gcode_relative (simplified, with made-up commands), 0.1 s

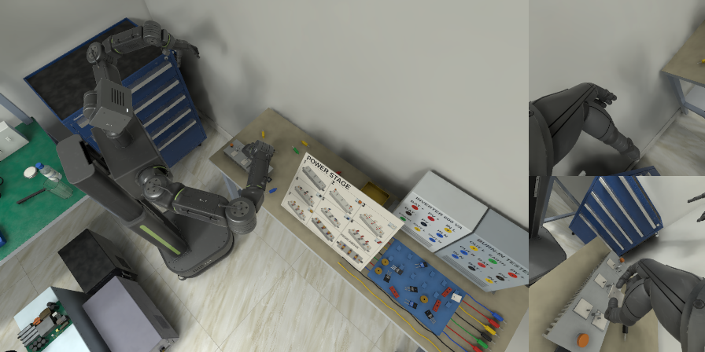R 449 -165 105, 11 1 -99, -19 98 -1, 11, tips 14 22 91, 15 55 92, 6 37 54, -9 36 48, -18 35 44. L 449 331 312, 0 0 -100, -100 0 0, 81, tips 13 10 103, 18 -89 104, 3 -90 105, -11 -90 102, -24 -88 86. Base. Camera 182 -801 1211, 21 42 -88, 83 -55 -7

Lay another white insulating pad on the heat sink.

T1 G91 G1 X3.5 Y11.0 Z-4.8 A0.0 B0.1 C0.2 S0.0
